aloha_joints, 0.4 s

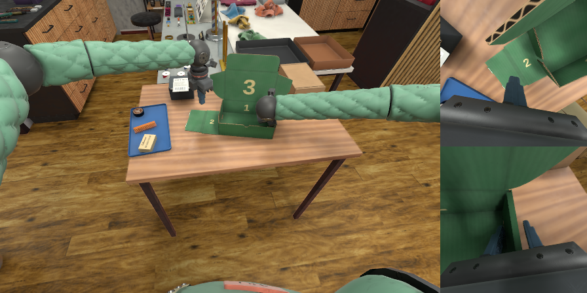R joints 79 48 -106 107 34 -81 77, 806 -304 29, 52 -39 -76, -16 -92 36, 40. L joints 87 24 -101 84 88 -78 5, 857 15 111, 0 0 -100, -83 -56 0, 0. Torso joints 711. Head -5 50. Camera 138 -7 666, 64 -5 -77, -8 -100 0
[1.522, 0.411, -1.756, 1.468, 1.541, -1.355, 0.092, 0.00, 1.371, 0.839, -1.842, 1.875, 0.590, -1.411, 1.343, 0.37, 0.711, -0.079, 0.872]

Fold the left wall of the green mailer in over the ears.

[1.492, 0.464, -1.764, 1.414, 1.534, -1.328, 0.558, 0.00, 1.356, 0.833, -1.857, 1.865, 0.532, -1.414, 1.377, 0.35, 0.709, -0.080, 0.872]
